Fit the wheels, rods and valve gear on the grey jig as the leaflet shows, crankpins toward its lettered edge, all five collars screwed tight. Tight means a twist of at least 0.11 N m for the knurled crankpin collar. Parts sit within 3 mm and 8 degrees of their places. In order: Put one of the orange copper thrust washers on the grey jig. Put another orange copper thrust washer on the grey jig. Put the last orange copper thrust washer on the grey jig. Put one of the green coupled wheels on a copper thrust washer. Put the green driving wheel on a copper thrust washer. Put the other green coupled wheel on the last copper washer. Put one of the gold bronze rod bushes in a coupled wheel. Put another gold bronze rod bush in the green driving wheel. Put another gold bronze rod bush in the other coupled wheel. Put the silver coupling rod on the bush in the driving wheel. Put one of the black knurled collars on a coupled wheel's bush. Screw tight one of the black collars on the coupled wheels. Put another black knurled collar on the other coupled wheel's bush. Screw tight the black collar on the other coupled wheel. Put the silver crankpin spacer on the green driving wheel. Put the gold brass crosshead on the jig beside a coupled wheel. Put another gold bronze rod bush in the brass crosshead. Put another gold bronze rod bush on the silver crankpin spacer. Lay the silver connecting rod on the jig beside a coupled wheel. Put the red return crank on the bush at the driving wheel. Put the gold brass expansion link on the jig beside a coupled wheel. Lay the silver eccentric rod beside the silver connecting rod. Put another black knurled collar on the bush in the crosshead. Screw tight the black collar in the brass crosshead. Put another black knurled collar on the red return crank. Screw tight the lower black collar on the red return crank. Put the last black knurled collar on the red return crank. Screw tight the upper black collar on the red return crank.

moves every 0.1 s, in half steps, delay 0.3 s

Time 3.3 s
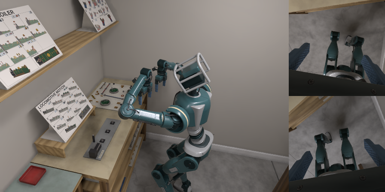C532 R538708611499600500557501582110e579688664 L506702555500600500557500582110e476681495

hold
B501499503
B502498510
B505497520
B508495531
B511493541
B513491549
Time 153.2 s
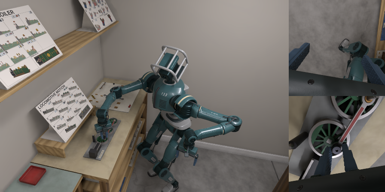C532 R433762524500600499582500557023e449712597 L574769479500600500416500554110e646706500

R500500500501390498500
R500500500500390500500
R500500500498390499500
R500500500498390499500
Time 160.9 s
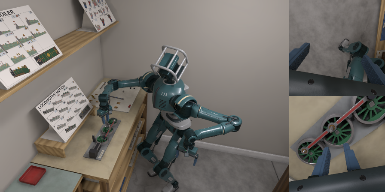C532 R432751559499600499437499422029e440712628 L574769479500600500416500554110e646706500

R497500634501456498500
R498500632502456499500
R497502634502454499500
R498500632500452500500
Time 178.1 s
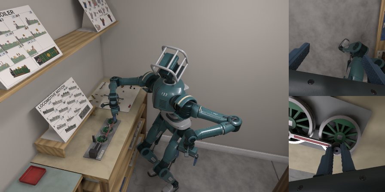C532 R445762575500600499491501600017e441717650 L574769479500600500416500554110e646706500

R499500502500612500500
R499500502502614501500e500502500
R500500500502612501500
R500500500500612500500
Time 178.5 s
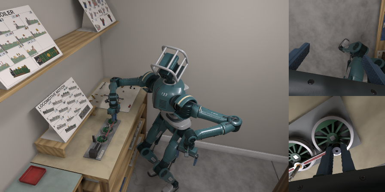C532 R445762575500600499558501581017e442718650 L574769479500600500416500554110e646706500

R500500500500612500500
R502500501500614500500
R502500501500612500500
R502500501500612500500
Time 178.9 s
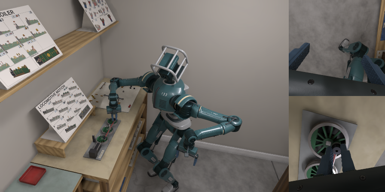C532 R445762575499600499599501514017e442719649 L574769479500600500416500554110e646706500

R502500501500614500500e500500500
R502500501500614500500
R502500501500614500500
R502500501500612500500
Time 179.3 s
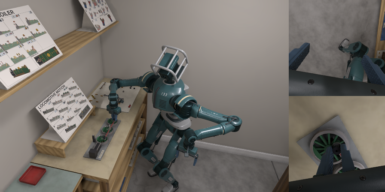C532 R445762575499600500572500431017e442721649 L573769479500600500416500554110e646706500

R502500501500610500500
R502500501500612500500
R502498499500612500500
R502498499500612500500
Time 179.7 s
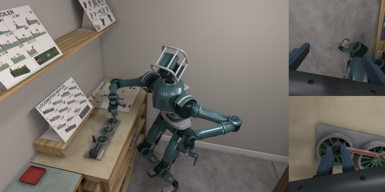C532 R445762575499600500499500400017e442722649 L574769479500600500416500554110e646706500

R501498498498612499500
R501498498498602499515
R502498501500564500506
R500500500500514500500
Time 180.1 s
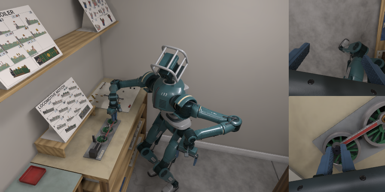C532 R445762575499600500427499432017e443724649 L573769479500600500416500554110e646706500

R500500500500456500500
R500500500500414500500e497486503
R500500500500392500500
R500500500500390500500
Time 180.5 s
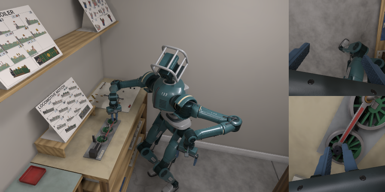C532 R445762575499600499414499449023e443725648 L574769479500600500416500554110e646706500

R500500500500388500500
R500500500500390500500
R500500500500388500500
R498500499500390500500
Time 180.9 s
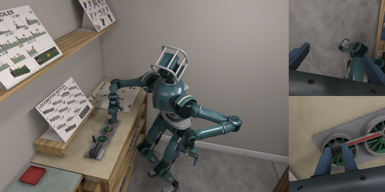C532 R445762575499600499481499402023e442722649 L574769479500600500416500554110e646706500

R498500499500390500500
R500500500500390500500
R501500502500388500500
R499500502500390500500
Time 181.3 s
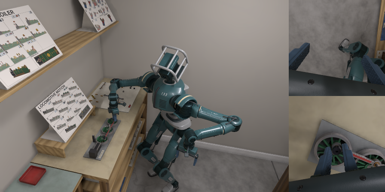C532 R445762575499600499549500413023e442721649 L574769479500600500416500554110e646706500

R500500500500388500500
R500500500500390500500
R500500500500390500500
R500500500500390500500
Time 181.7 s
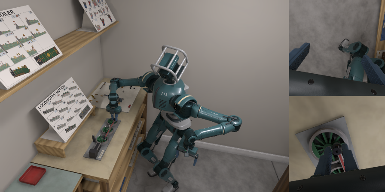C532 R445762575499600499599501485023e442720649 L574769479500600500416500554110e646706500

R500500500500390500500
R500500500500390500500
R500500500502388501500
R500500500502388501500
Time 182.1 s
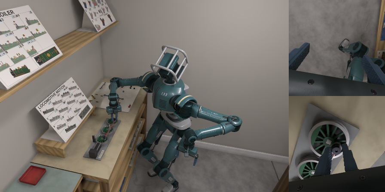C532 R445762575499600499585501552023e442719650 L574769479500600500416500554110e646706500

R500500500501388498500
R500500500501390498500
R500500500500390500500
R501500498500390500500e498488501
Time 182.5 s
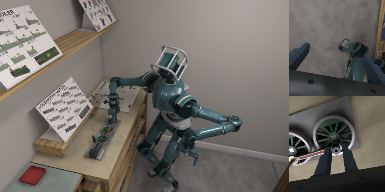C532 R445762575499600500522501598023e441718649 L574769479500600500416500554110e646706500

R500500500500390500500
R500500500500390500500
R500500500500390500500
R500500500500394500488
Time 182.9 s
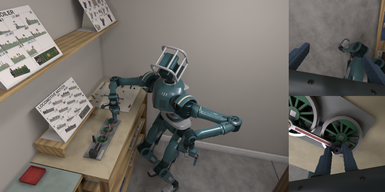C532 R445762575499600499437500578023e441716650 L574769479500600500416500554110e646706500

R500500500500430500500
R500500500500466500500
hold
hold
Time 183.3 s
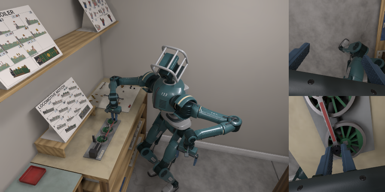C532 R445762575499600499402499521017e441715650 L574769479500600500416500554110e646706500

hold
R500500500500546500500
R500500500500590500500
R500500500500610500500
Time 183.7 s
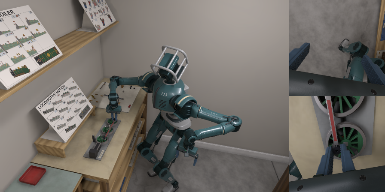C532 R445762575499600499401499516017e441715650 L574769479500600500416500554110e646706500

R500500500500610500500
R500500500500612500500
R500500500500614500500
R500500500500614500500e500498500
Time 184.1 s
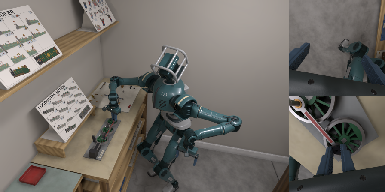C532 R445762575499600499428500570017e441716650 L574769479500600500416500554110e646706500

R500500500502612501500
R499500502502612501500
R499500502500612500500
R499500502500612500500
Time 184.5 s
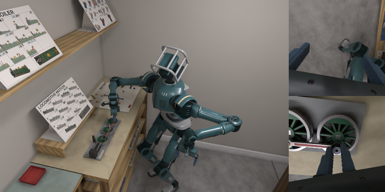C532 R445762575499600499501501600017e441717650 L574769479500600500416500554110e646706500

R499500502500612500500
R500500500500612500500
R500500500500612500500
R500500500500614500500
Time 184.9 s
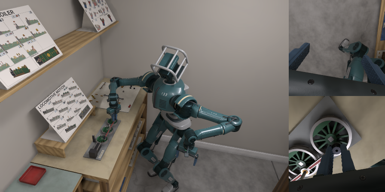C532 R445762575499600499580501561017e442718650 L574769479500600500416500554110e646706500

R500500500500614500500
R502500501500612500500e500500500
R502498501500612500500
R502498501500612500500
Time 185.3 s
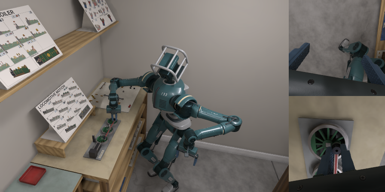C532 R445762575499600499599501484017e442720649 L574769479500600500416500554110e646706500

R502498501500612500500
R502498501500612500500
R502498501500612500500
R502498501500612500500
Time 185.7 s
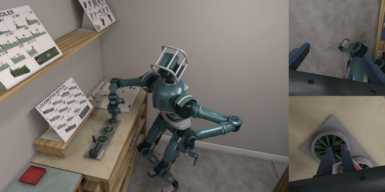C532 R445762575499600499564500424017e442720649 L573769479500600500416500554110e646706500

R502498501500610500500
R502498499500612500500
R502498499500612500500
R502498499500612500500e500504500
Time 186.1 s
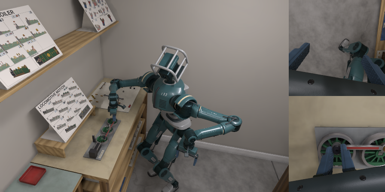C532 R445762575499600499489499401017e442722649 L573769479500600500416500554110e646706500

R502498499498606499515
R502498499498566499506
R500500500500514500500
R498500499500454500500
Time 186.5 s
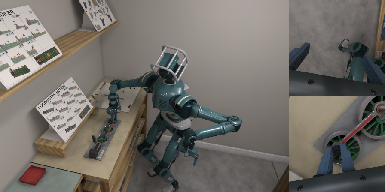C532 R445762575499600500421499438017e443724649 L573769479500600500416500554110e646706500

R500500500500412500500
R500500500500392500500
R500500500500388500500
R500500500500390500500
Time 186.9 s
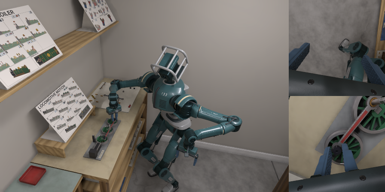C532 R445762575499600499423499436023e443724649 L574769479500600500416500554110e646706500

R500500500500390500500
R500500500500388500500
R500500500500388500500
R500500500500390500500
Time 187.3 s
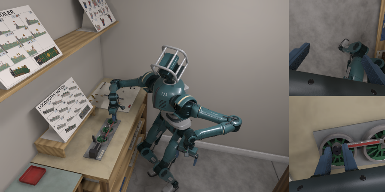C532 R445762575499600499491499400023e442723649 L574769479500600500416500554110e646706500

R500500500500388500500
R499500502500390500500
R499500502500388500500
R500500500500388500500
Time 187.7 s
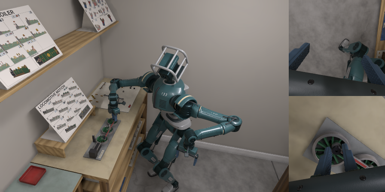C532 R445762575499600499573500431023e442721649 L574769479500600500416500554110e646706500

R500500500500388500500
R500500500500388500500e498486501
R500500500500390500500
R498500499500390500500
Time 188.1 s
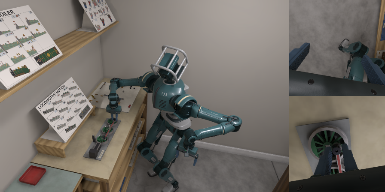C532 R445762575499600499600501495023e442720649 L574769479500600500416500554110e646706500

R500500500500390500500
R500500500500390500500
R500500500501390498500
R500500500501390498500
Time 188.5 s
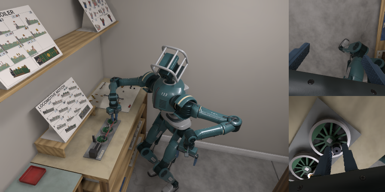C532 R445762575499600499573501568023e441718650 L574769479500600500416500554110e646706500

R500500500500388500500
R500500500500388500500
R500500500500390500500
R500500500500388500500
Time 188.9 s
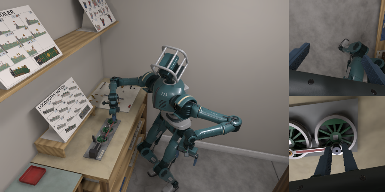C532 R445762575500600499502501600023e441717650 L574769479500600500416500554110e646706500

R500498500500388500500
R500498500500390500500
R500500500500396500488
R500502500500432500500
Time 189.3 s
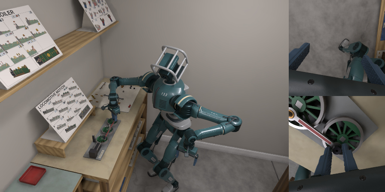C532 R445762575499600499430500571023e441716650 L574769479500600500416500554110e646706500

R500500500500468500500
hold
R500500500500498500500
hold
